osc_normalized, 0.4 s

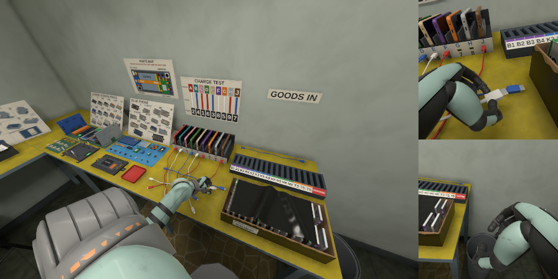R 381 -285 1014, 2 57 -82, 100 -3 0, 14, tips 14 21 91, 14 58 92, 6 37 62. L 369 346 836, 37 -44 -82, -77 -64 0, 5, tips 15 -26 90, 15 -51 91, 6 -37 53. Base. Head 43 35. Camera 83 60 1461, 56 56 -61, 69 -73 -4

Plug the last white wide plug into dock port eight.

[0.000, 0.000, 0.000, 0.000, 0.000, 0.000, 0.66, 0.000, 0.000, 0.000, 0.000, 0.000, 0.000, 0.000, 0.000, 0.000, 0.192, 0.181, 0.065, -0.011, -0.026, 0.406, 1.00, 0.000, 0.000, 0.000, 0.000, 0.000, 0.000, 0.000, 0.000, 0.000, 0.000, 0.000, 0.000, 0.000, 0.000]
